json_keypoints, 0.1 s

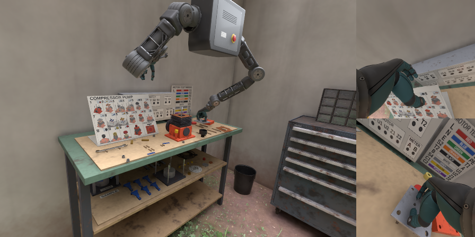R 231 -267 55, 0 1 -100, 100 -5 0, 18, tips 19 23 108, 17 68 108, 6 44 64, -10 41 57. L 396 179 393, 0 0 -100, -94 -35 0, 58, tips 15 -10 125, 23 -83 125, 6 -83 126, -10 -40 66. Base. Camera -636 908 425, 68 -70 -24, -70 -71 6
{"right": {"points": [231.2, -267.4, 175.3, 212.4, -265.8, 55.3, 250.3, -267.6, 55.3], "thumb": [18.7, 22.9, 107.5], "index": [17.0, 67.9, 108.4], "middle": [6.1, 43.9, 63.9], "ring": [-9.8, 41.5, 56.6]}, "left": {"points": [396.5, 179.6, 513.0, 359.6, 165.9, 393.1, 432.8, 192.8, 392.9], "thumb": [15.1, -10.2, 124.6], "index": [23.4, -83.2, 125.4], "middle": [5.9, -83.3, 125.5], "ring": [-10.2, -40.4, 66.0]}, "base": [0.0, 0.0, 0.000]}

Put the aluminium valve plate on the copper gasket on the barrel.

{"right": {"points": [231.1, -267.4, 189.4, 219.5, -266.2, 69.4, 242.9, -267.3, 69.4], "thumb": [18.7, 44.4, 97.5], "index": [22.1, 43.5, 93.9], "middle": [6.1, 44.9, 62.4], "ring": [-9.8, 41.9, 55.5]}, "left": {"points": [396.6, 179.4, 512.8, 359.5, 165.7, 392.9, 433.1, 192.8, 392.7], "thumb": [15.2, -9.5, 124.5], "index": [23.9, -84.0, 125.4], "middle": [5.9, -83.4, 125.5], "ring": [-10.3, -40.9, 65.7]}, "base": [0.0, 0.2, 0.000]}
